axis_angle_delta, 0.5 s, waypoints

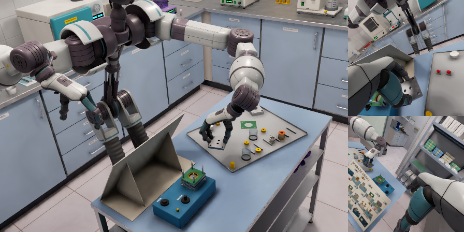R 448 -499 465, -1 1 -100, 94 35 0, 119, tips 21 -14 152, 30 130 154, 6 130 155. L 629 5 164, -1 0 -100, 90 43 -1, 45, tips 19 -26 153, 34 -89 155, 9 -94 155. Base. Camera 1390 -997 1075, -60 60 -53, 74 67 -8

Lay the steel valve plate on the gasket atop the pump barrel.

right position: -0.1 0.0 0.0; rotation: 0.87 -0.50 0.03 0.1; thumb: 0.0 0.0 0.0; index: 0.0 0.0 0.0; middle: 0.0 0.0 0.0
left position: 1.7 -19.4 2.2; rotation: 0.00 -0.03 -1.00 18.7; gripper: 3.0; thumb: 0.6 -3.4 -1.0; index: -0.2 1.6 -0.4; middle: -0.1 1.4 -0.4
base: 0.0 0.0 0.0
